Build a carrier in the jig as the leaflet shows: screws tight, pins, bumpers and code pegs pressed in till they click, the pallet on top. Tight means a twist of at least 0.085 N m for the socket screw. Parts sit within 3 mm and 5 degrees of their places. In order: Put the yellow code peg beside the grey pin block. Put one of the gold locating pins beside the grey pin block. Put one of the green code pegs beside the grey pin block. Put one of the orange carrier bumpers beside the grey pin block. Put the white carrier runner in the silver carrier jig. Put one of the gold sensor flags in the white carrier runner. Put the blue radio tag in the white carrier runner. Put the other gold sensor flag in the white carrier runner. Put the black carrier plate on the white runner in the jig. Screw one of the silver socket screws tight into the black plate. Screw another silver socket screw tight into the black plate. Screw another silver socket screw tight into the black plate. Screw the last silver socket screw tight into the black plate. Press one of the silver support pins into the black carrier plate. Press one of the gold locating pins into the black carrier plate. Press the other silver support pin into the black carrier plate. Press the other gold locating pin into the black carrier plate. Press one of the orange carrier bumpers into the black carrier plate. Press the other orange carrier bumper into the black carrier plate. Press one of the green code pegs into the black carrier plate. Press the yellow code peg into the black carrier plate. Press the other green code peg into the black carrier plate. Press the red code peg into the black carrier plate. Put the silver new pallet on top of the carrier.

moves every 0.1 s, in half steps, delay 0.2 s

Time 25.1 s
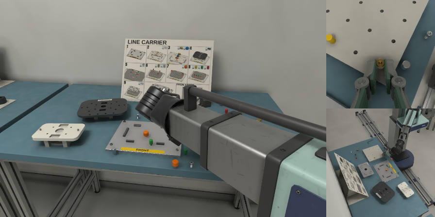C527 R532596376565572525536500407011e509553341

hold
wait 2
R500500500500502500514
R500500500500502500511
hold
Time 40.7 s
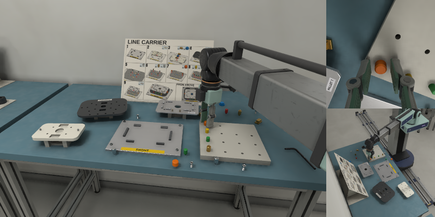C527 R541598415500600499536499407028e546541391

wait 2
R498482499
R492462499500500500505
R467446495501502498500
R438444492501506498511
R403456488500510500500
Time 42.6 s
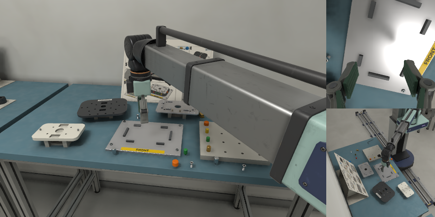C527 R481587407501600500518500402070e493531386

R358500482499512502505
R360502483499512502500
R361500481500512500506
R361500481500512500500
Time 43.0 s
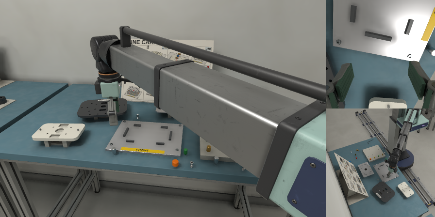C527 R457587404501600500511500401082e471531384

R361502481500512500505
R366504484502512501500
R376506486501512503500
R400512487499510502503
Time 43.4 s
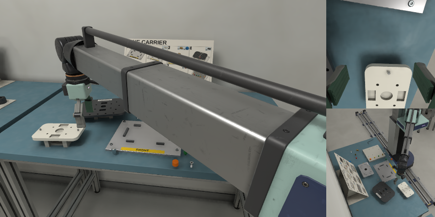C527 R434587401501600500504500400094e450531383

R428516492
R458514496500504500500
hold
R494502498
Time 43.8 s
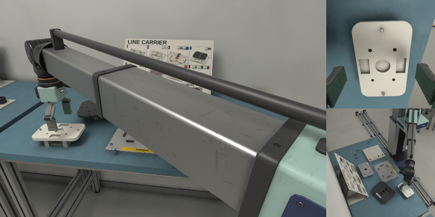C527 R416589399501600500498500400096e433533382

hold
hold
hold
R500508500
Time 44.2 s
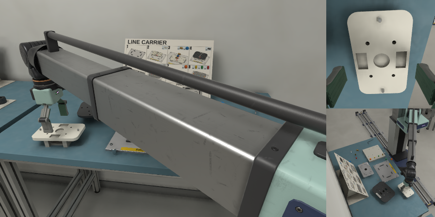C527 R413590399501600500497500400096e431534381

R501518498
R501526498
R501528498
R501532498
R501534498
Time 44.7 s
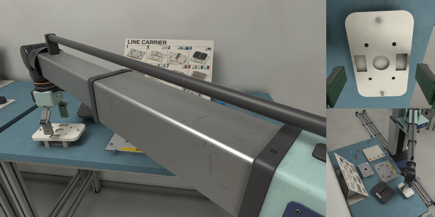C527 R413592399501600500497500400096e431536381

R500526500
hold
hold
hold
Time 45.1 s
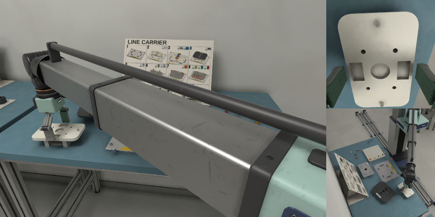C527 R414597398501600500497500400096e431540381

R500500500499500502483
hold
hold
hold
hold
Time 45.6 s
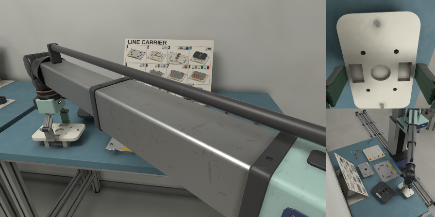C527 R413598398500600500497500400094e431541381

hold
R500486500
R504472500
R517462501
R534464501
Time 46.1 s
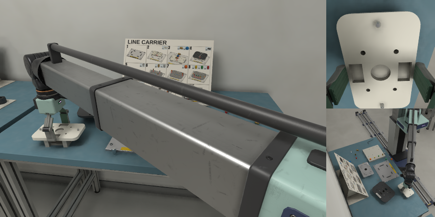C527 R413597398500600500497500400089e431540381

R559472505500502500500
R584480507
R607486508500504500500
R622492507501506498500
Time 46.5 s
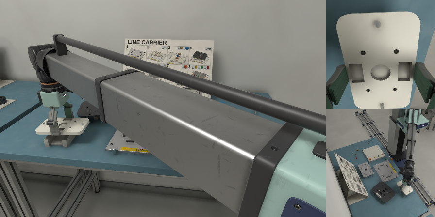C527 R420591399500600500496500400089e436535381

R629496508501506498500
R632498509501506498500
R632500509500506500500
R632500509500506500500
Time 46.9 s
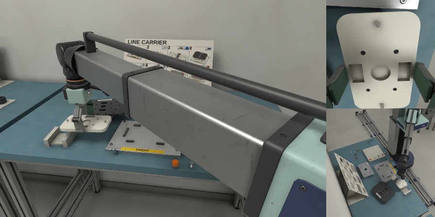C527 R440590400500600500493500400089e453534381

R632500509
R632500509500506500500
R629506508
R625512506501506498500
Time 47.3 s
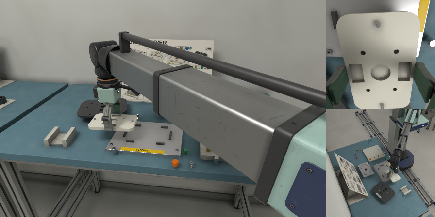C527 R462590402500600500490500400089e474534381

R608526506
R586536505501504498500
R557542504
R531540504500502500500
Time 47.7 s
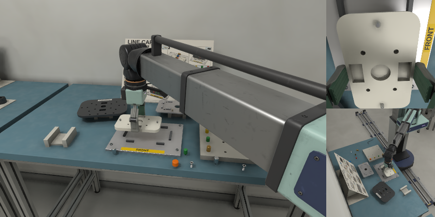C527 R482593403500600500488500401089e493536381

R513528501
hold
hold
R500500500
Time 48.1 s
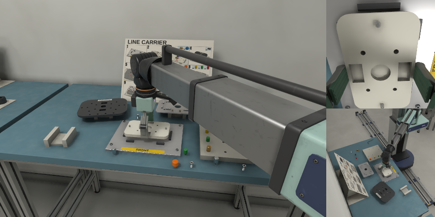C527 R487599404500600500487500401089e500542382

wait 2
R498504499500502500500
R498510499
R498514499
R500514500
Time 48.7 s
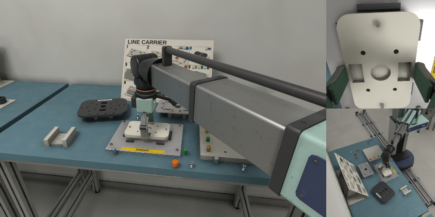C527 R487600404500600500486500401089e500542382

R500514500
R500512500
R500510500
hold
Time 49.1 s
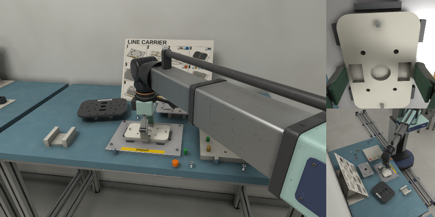C527 R487602404500600500486500401089e499544382

hold
R500502500500500500514
hold
hold
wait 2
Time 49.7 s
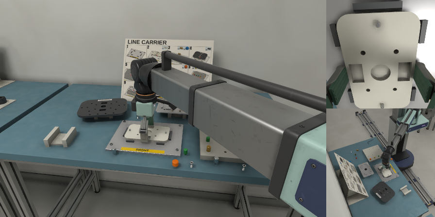C527 R487603404500600500486500401089e499545382

hold
hold
hold
R500478500
R502458501500498500497
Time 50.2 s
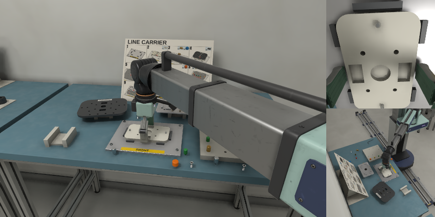C527 R487603404500600500486500401096e499546382

R507438503500482500500
R514432508500462500492
R527438518500438500500
R539450525500420500496
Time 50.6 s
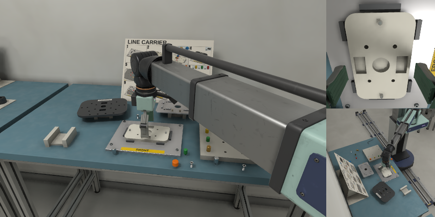C527 R488598404500600500488500401093e500541382

R552466532500410500500
R556478536500406500495
R560486538500406500500
R561492540500406500495
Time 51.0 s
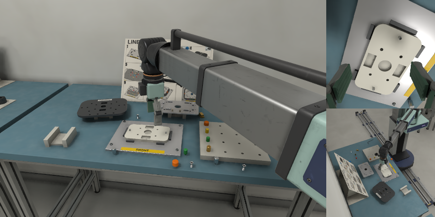C527 R493589407500600500528500404084e505533385

R562496539500406500500
R562498539500406500496
R560498538500406500500
R562500539501406498495
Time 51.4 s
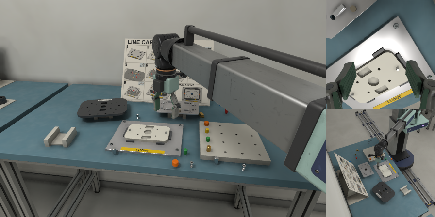C527 R503587414500600500574500433073e514531391

R562500539501406498500
R562500539501406498496
R559500540500406500500
R561500540500406500495
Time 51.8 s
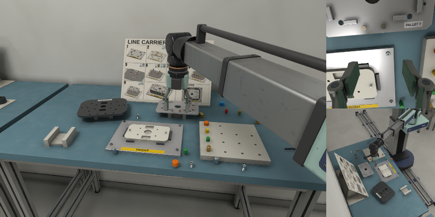C527 R515587421500600500599500487061e522531397

R562500539500406500500
R562502539500406500495
R560502538500406500500
R560506538500406500496
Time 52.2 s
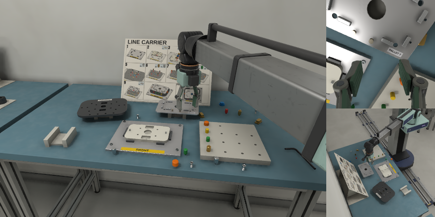C527 R525587428500600500592500540051e531531403

R560508538500404500500
R560514538500406500496
R553520533500412500500
R543530527500422500500
